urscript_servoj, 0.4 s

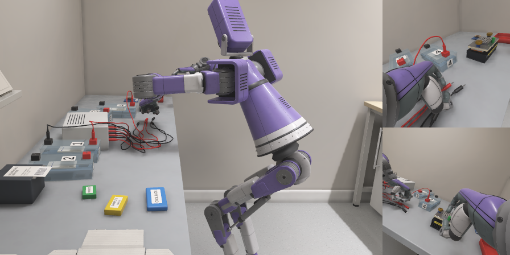R joints 89 61 -41 79 125 -60 -40, 600 -263 152, 11 55 -83, 66 58 48, 10, tips 17 29 107, 18 65 108, 7 44 74, -10 40 66. L joints 119 44 -97 117 43 -59 103, 551 45 39, 5 -40 -91, -99 -13 0, 10, tips 17 -29 106, 17 -65 108, 6 -43 74, -10 -41 66. Torso joints 314. Base. Camera -608 1590 518, 49 -83 -27, -85 -52 4
servoj([1.5522, 1.0569, -0.7093, 1.3728, 2.1763, -1.0554, -0.6993]) # right
rq_move(229) # right
set_thumb([0.017, 0.029, 0.107]) # right
set_index([0.018, 0.065, 0.108]) # right
set_middle([0.007, 0.044, 0.074]) # right
set_ring([-0.010, 0.040, 0.066]) # right
servoj([2.0723, 0.7704, -1.6940, 2.0429, 0.7428, -1.0369, 1.7900]) # left
rq_move(228) # left
set_thumb([0.017, -0.029, 0.106]) # left
set_index([0.017, -0.065, 0.108]) # left
set_middle([0.006, -0.043, 0.074]) # left
set_ring([-0.010, -0.041, 0.066]) # left
set_torso([0.314])
set_base([0.000, 0.000, 0.0000])

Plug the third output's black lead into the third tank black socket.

servoj([1.5522, 1.0572, -0.7095, 1.3741, 2.1760, -1.0547, -0.6984]) # right
set_index([0.018, 0.064, 0.108]) # right
servoj([2.0190, 0.6117, -1.6670, 1.9917, 0.6465, -1.2520, 2.0267]) # left
rq_move(227) # left
set_index([0.017, -0.066, 0.108]) # left
set_ring([-0.010, -0.041, 0.065]) # left
